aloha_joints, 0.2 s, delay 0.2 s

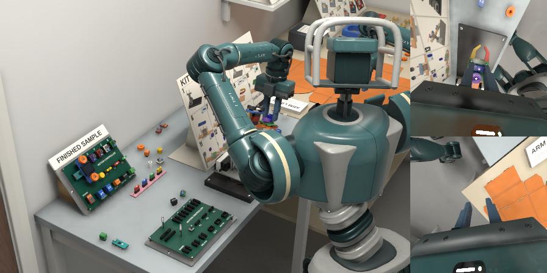R joints 149 79 -121 121 -67 108 131, 320 -352 979, 0 0 -100, 100 3 0, 32. L joints 125 4 -106 93 -53 86 16, 358 -29 943, -7 14 -99, -90 -44 0, 22. Torso joints 253. Base. Camera -950 994 1935, 72 -43 -54, -52 -86 0
[2.184, 0.066, -1.843, 1.630, -0.916, 1.506, 0.282, 0.20, 2.603, 1.374, -2.118, 2.108, -1.169, 1.881, 2.286, 0.29, 0.253, 0.000, 0.000, 0.000]

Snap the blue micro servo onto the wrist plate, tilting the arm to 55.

[2.142, -0.032, -1.887, 1.536, -0.904, 1.564, 0.264, 0.10, 2.603, 1.376, -2.118, 2.109, -1.169, 1.882, 2.286, 0.29, 0.253, 0.000, 0.000, 0.000]
